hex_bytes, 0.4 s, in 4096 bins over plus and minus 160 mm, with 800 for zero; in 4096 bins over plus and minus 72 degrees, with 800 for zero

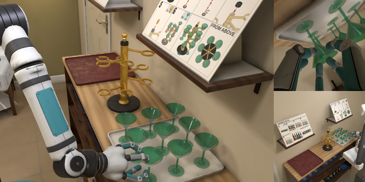R 34 623 642, 76 42 49, 36 -91 23, 30, tips 0 -20 147, 35 -11 146, 14 20 147, -15 20 147, -35 -11 147. Base. Camera 1587, 2 49 87, 100 -4 0

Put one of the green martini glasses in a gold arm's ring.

816805809800800800CF6800800800800800800800800800800800800800800800800800800
